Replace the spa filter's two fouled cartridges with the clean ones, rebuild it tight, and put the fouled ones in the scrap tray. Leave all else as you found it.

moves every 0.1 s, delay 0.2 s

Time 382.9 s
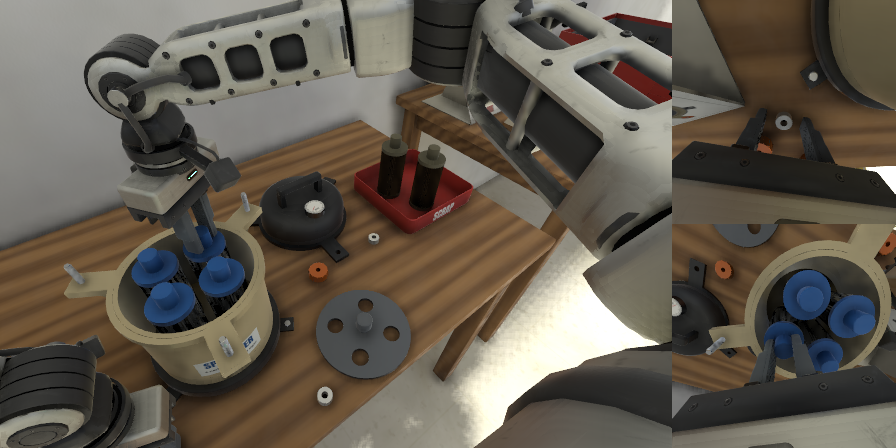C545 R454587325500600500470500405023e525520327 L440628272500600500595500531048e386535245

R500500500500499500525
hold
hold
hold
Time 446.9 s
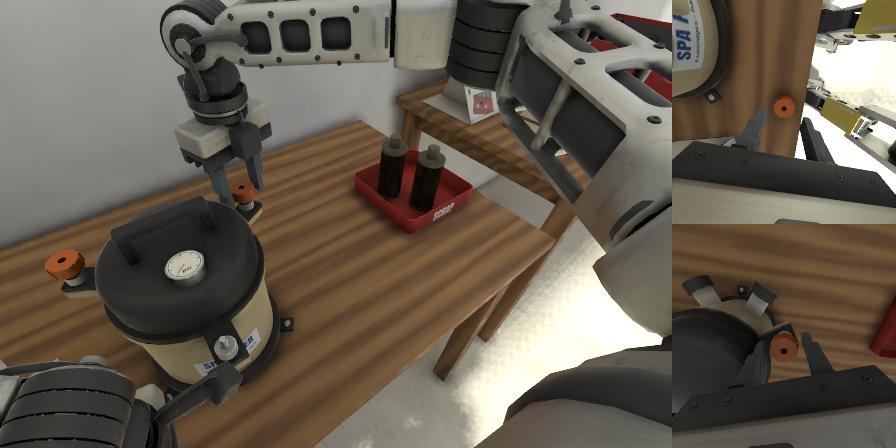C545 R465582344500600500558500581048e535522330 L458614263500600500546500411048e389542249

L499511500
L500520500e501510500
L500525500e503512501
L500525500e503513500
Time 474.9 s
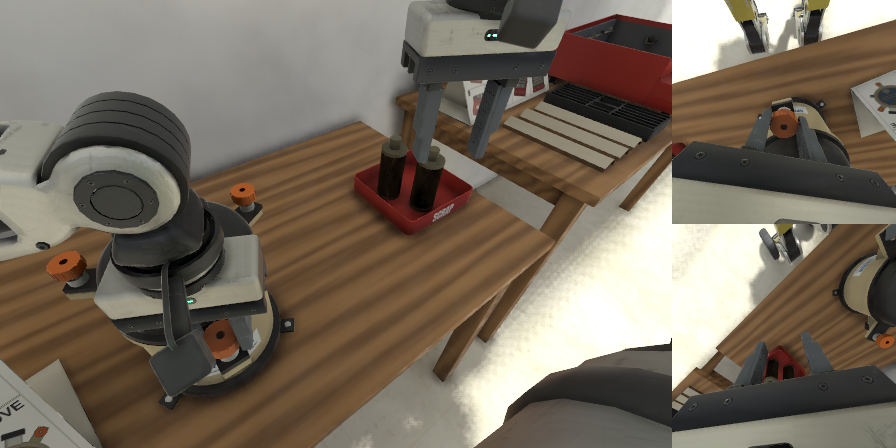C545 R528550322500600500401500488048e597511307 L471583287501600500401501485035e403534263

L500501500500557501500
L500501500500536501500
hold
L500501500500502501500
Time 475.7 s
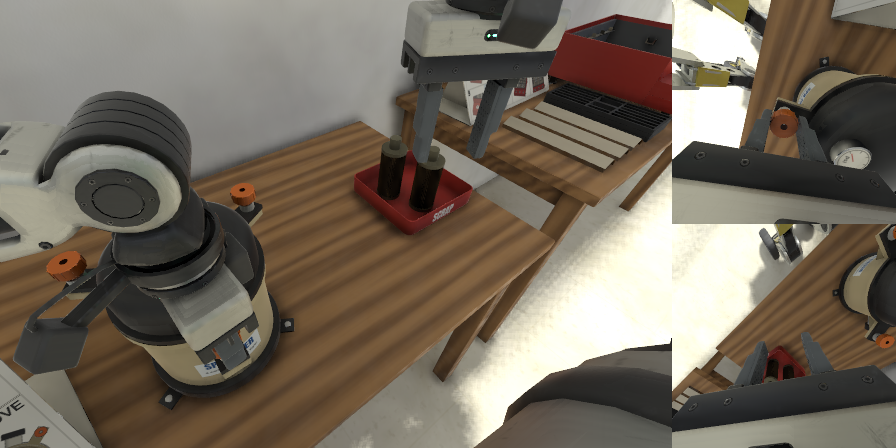C545 R528550322500600500401500488048e597511307 L471583287501600500434500575035e403535263

hold
hold
L500500500500496500500e499495500
L500500500500476500500
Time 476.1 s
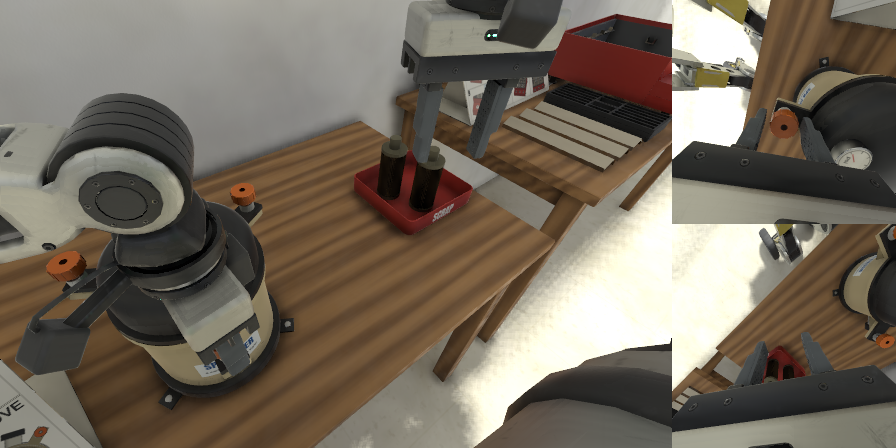C545 R528550321500600500401500488048e597511307 L471583287500600500434500575048e403535263

L500499500500454500500
L500499500501444500500
L500500500501443500500
L500500500500442500500
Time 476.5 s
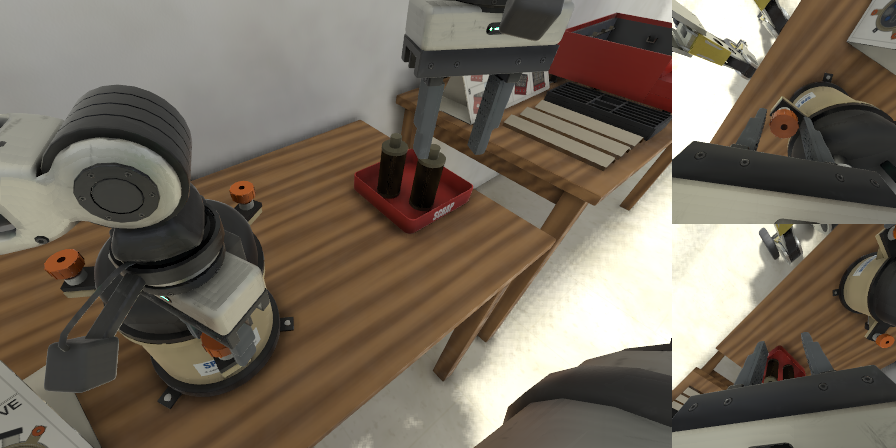C545 R528548322500600500401500488048e597510307 L471582287500600500408500539048e403533263

L500500501500442500500
L500500500500442500500
L500500500500442500500e500496500
L500500500500442500500
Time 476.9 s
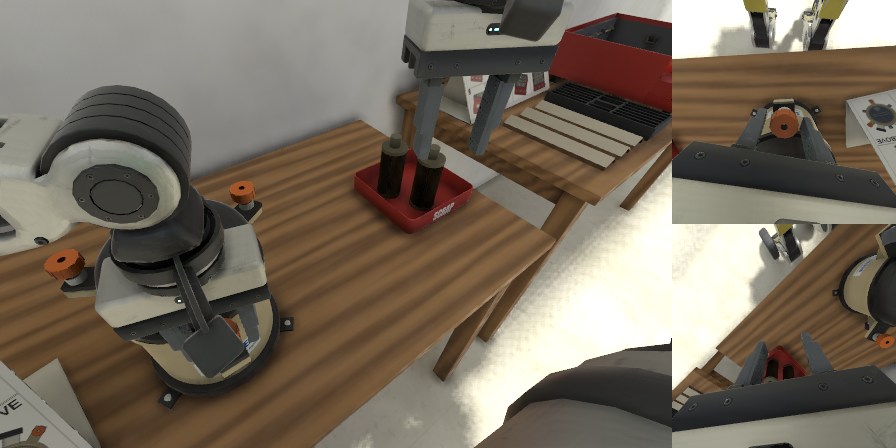C545 R528549322500600500401500488048e597510307 L471582287500600500410500457048e403533263

L500500500500442500500
L500500500500442500500
L500500500500442500500
L500500500500442500500e501497500
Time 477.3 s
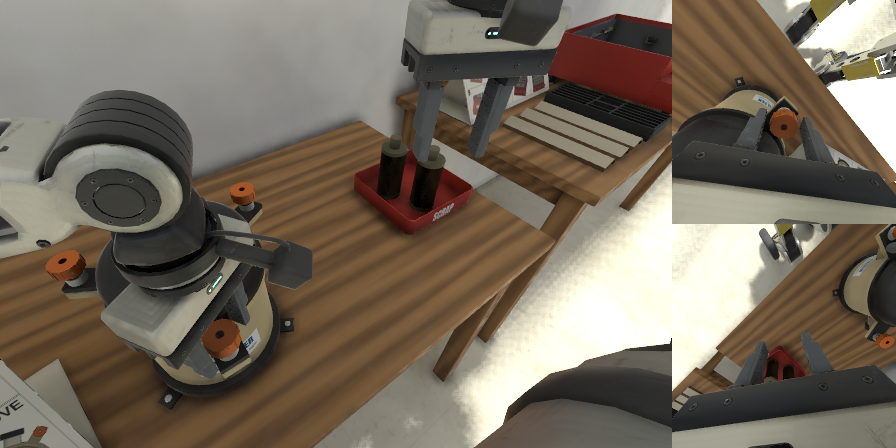C545 R528549321500600500401500488048e597510307 L471583287500600500463500407048e403533263

L500500500500443500500
L500500500500443500500
L500500500500442500500
L500500500500442500500
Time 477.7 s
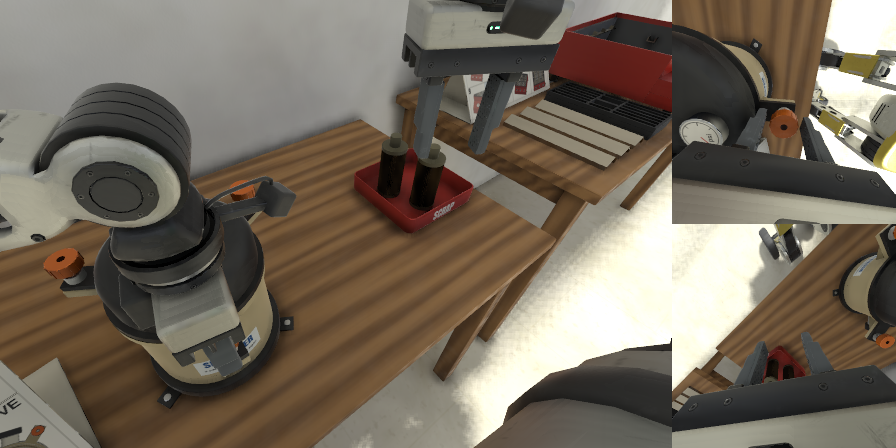C545 R528548322500600500401500488048e597510307 L471582287500600500555500416048e403531263

L500500500500442500500e500497500
L500500500500442500500
L500500500500442500500
L500500500500442500500e501495500
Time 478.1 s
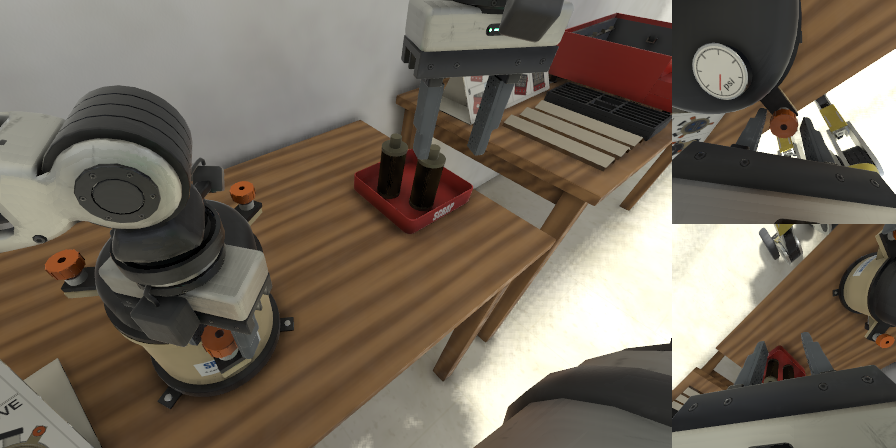C545 R528549321500600500401500488048e597510307 L471582287500600500597500476048e403531263

L500500500500446500500
L500500500500466500500
L500500500500487500500
hold
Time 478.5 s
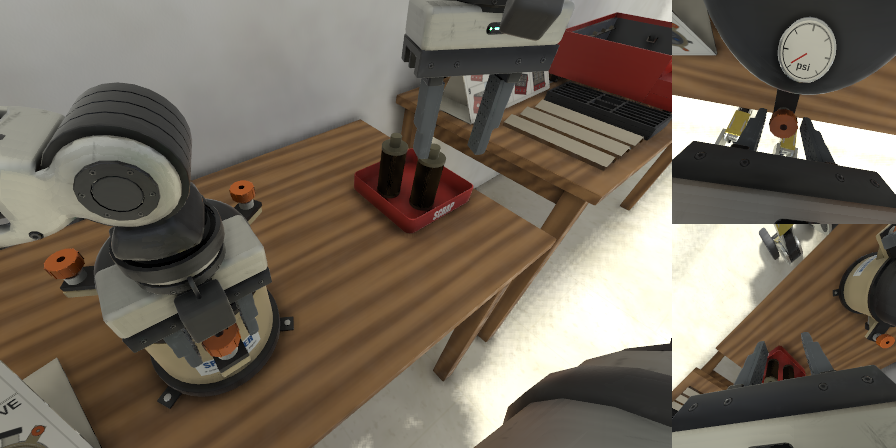C545 R528548322500600500401500488048e597510307 L471582287500600500579500561048e403529263

hold
L500500500500501500460
L500500500500501500460
L500500500500500500460
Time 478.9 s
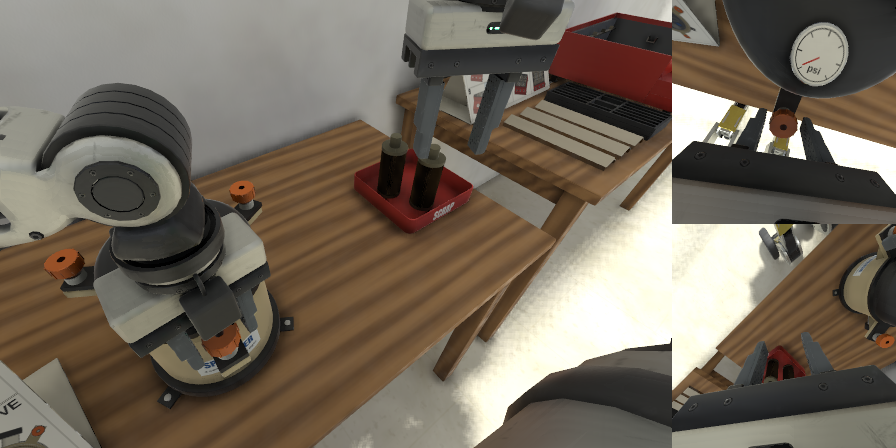C545 R528548322500600500401500488048e597510307 L471582287500600500576500565048e403529263

L500500500500500500490
L500500500500504500490
L500500500500523500490
L500500500500544500500
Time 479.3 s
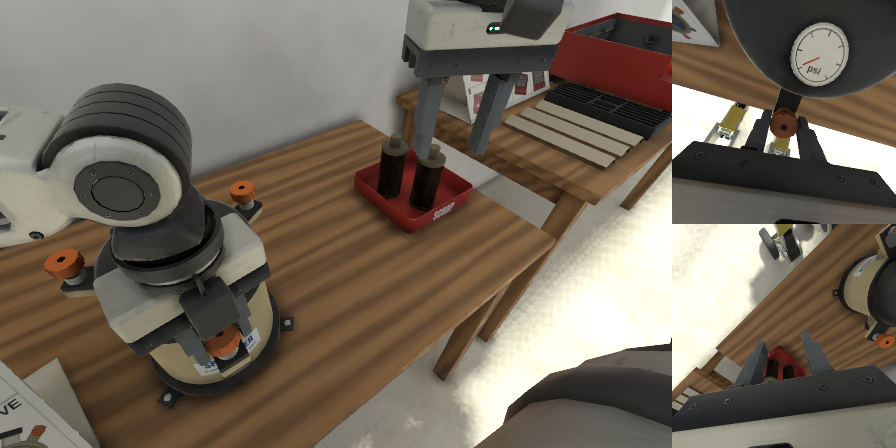C545 R528548322500600500401500488048e597510307 L471582287500600500577500564035e403529263

L500500500500555500500
L500500500500557500500
L500500500500557500500
L500500500500557500500e500500500
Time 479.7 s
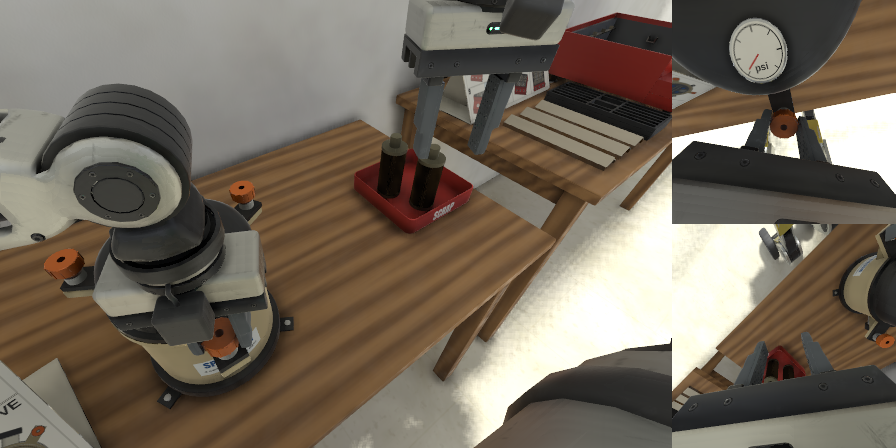C545 R528548321500600500401500488048e597510307 L471582287500600500600500506035e403530263

L500500500500557500500
L500500500499557500500
L500500500499557500500
L500500500499556500500
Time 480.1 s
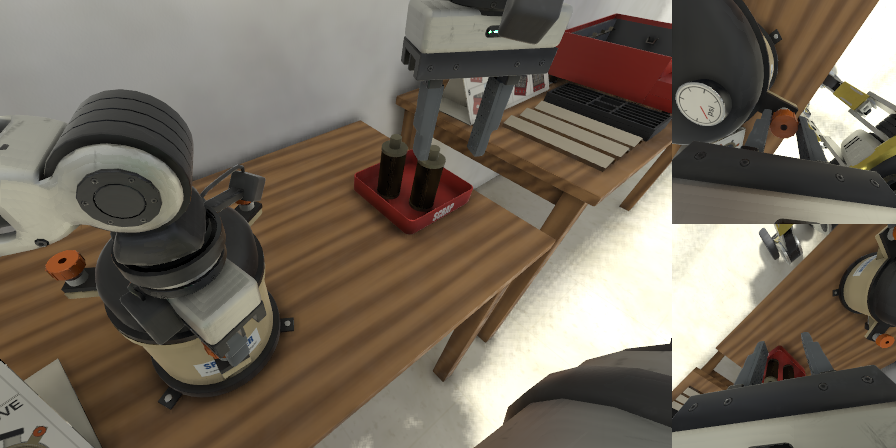C545 R528549322500600500401500488048e597510307 L471583287500600501571500430035e403531263

L500500500499556500500e500499500
L500500500499557500500
L500500500499557500500
L500500500499557500500
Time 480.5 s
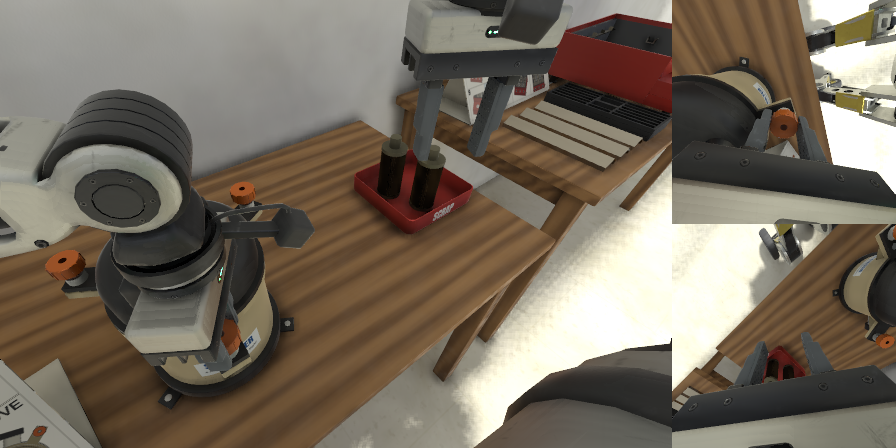C545 R528549322500600500401500488048e597510307 L471583287500600501496501400035e403532263

L500500500499557501500
L499500500499557501500
L500500500499557501500e500498501
L500500500500557501500
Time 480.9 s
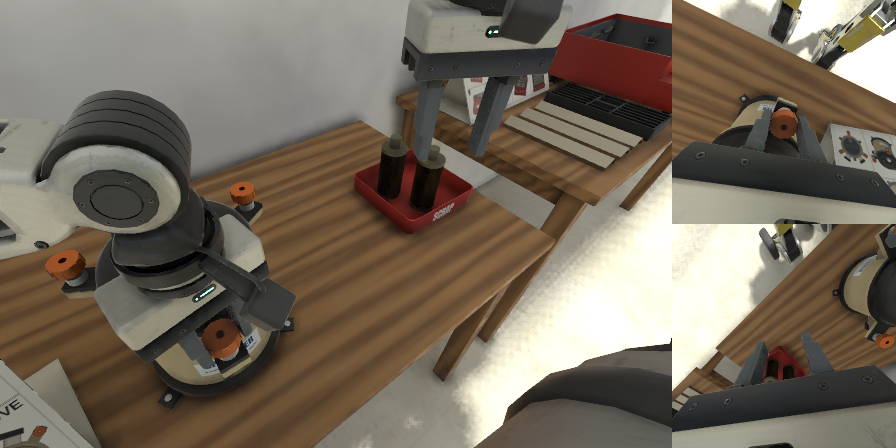C545 R528549322500600500401500488048e597510307 L471583287501600501423501436035e403533263

L500500500500557501500
L500500500500557501500
L500500500500558501500
L500500500500555501500
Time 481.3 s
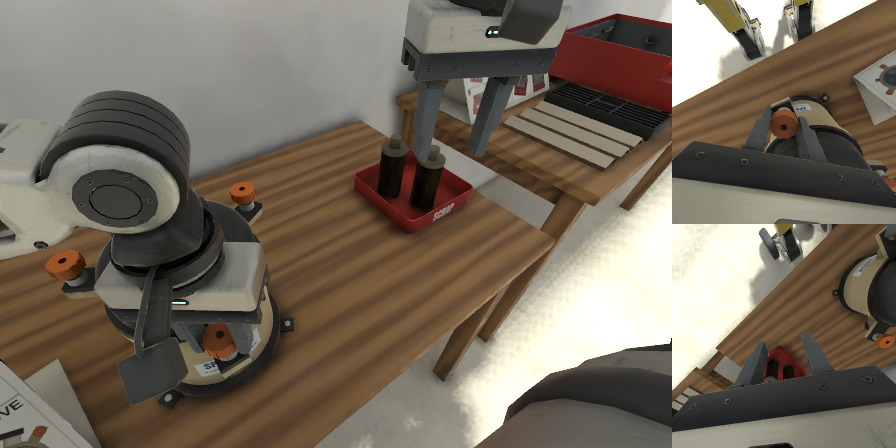C545 R528549322500600500401500488048e597510307 L471583287501600500401501513035e403533263

L500500500500536500500
L500500500500515500490
L499500500500505500490
L499500499500503501490
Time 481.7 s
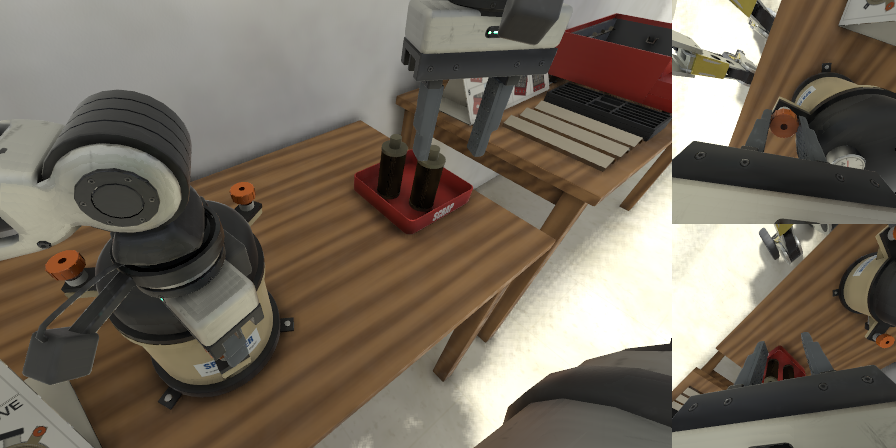C545 R528549321500600500401500488048e597510307 L471583287501600500426500567034e403534263

hold
hold
hold
hold
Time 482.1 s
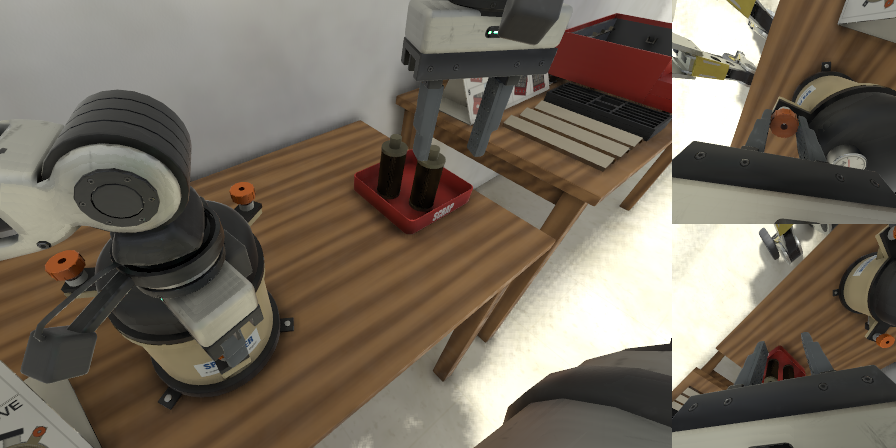C545 R528549321500600500401500488048e597510307 L471583287501600500426500567034e403534263

L499500499500502500514
hold
hold
L500500501500501501500
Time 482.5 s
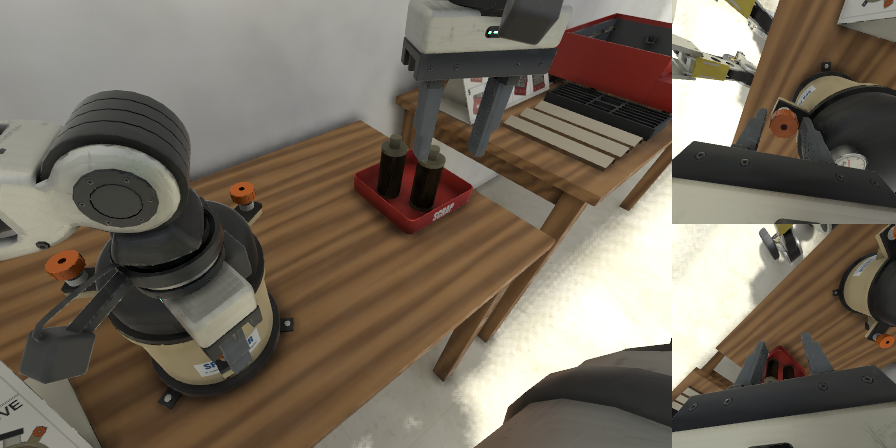C545 R528549322500600500401500488048e597510307 L471583287501600500427500568048e403534263

L500494501
L500483500
L497478498500496500500
L491480495500489500500e492485493
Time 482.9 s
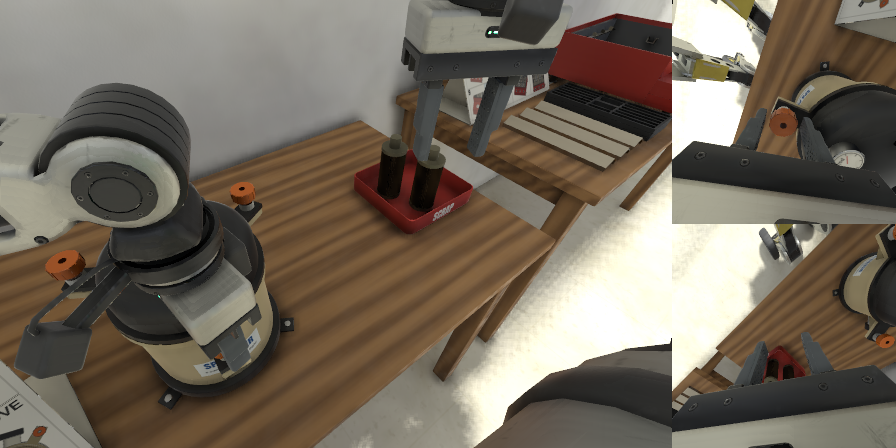C545 R528549321500600500401500488048e597510307 L471581287500600500427500569048e403534263

L479482489500477500500
L465480483500463500500
L456479478500454500500
L452478476500450500500
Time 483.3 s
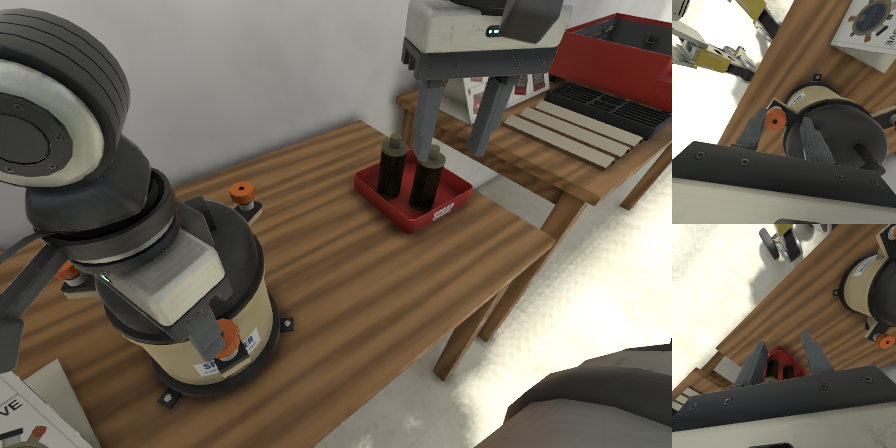C545 R528549321500600500401500488048e597510307 L464572284500600500413500549048e399528260

L451479476500448500500e467488448
L450479475499448500500e471487443
L450479475499448500500
L450480475500448500500
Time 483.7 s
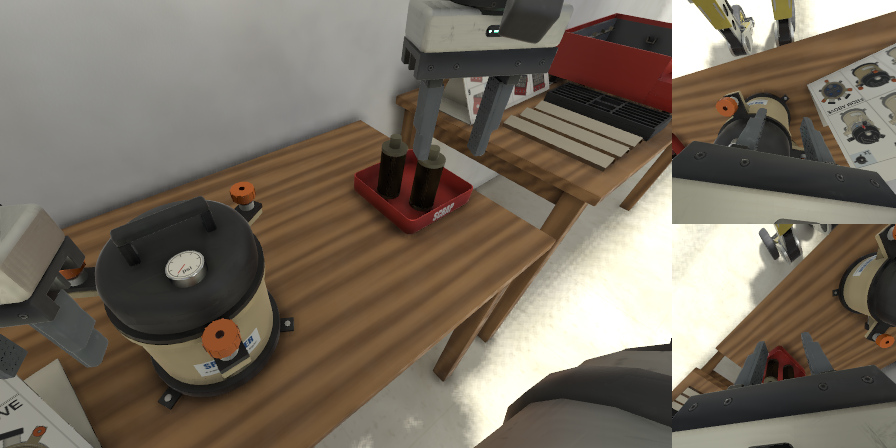C545 R528549322500600500401500488048e597510307 L444563274500600501403500477048e384523241

L450480475500449500500
L450480476499449500500
L455482478499454500500
L464486482499463501500
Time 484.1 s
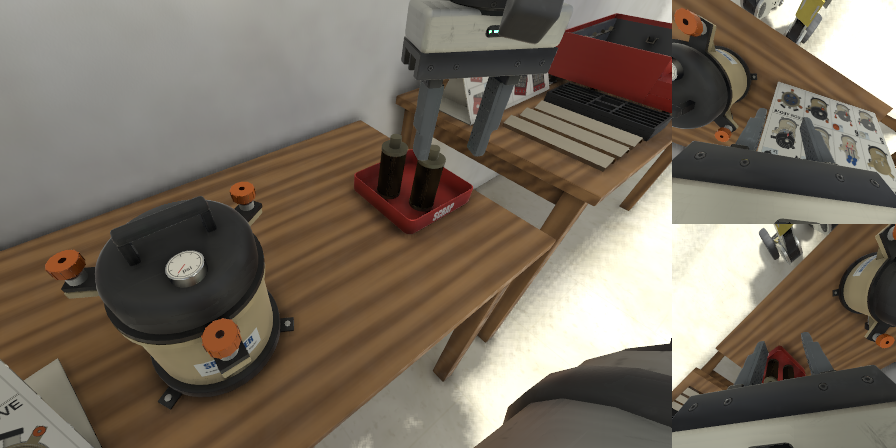C545 R528549322500600500401500488048e597510307 L422554264501600501446501416048e376521215

L477491489499476501500
L490496496
L497500499500498500500
hold
